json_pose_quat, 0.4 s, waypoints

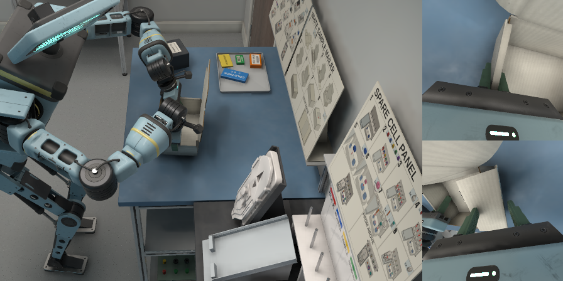R 548 -113 93, 0 36 -93, -1 -93 -36, 64. L 557 119 24, 43 0 -90, 1 -100 0, 9. Base. Camera 680 -1309 1318, -1 70 -72, 100 4 3
{"right": {"position": [0.548, -0.113, 0.093], "rotation": [0.181, -0.983, 0.003, 0.002], "gripper": 0.064}, "left": {"position": [0.557, 0.119, 0.024], "rotation": [0.001, 0.976, 0.004, 0.219], "gripper": 0.009}, "base": [0.000, 0.000, 0.000]}

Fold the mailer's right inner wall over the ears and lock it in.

{"right": {"position": [0.552, -0.082, 0.072], "rotation": [0.113, -0.992, -0.003, -0.048]}, "left": {"position": [0.557, 0.118, 0.020], "rotation": [0.002, 0.975, 0.005, 0.220], "gripper": 0.007}}
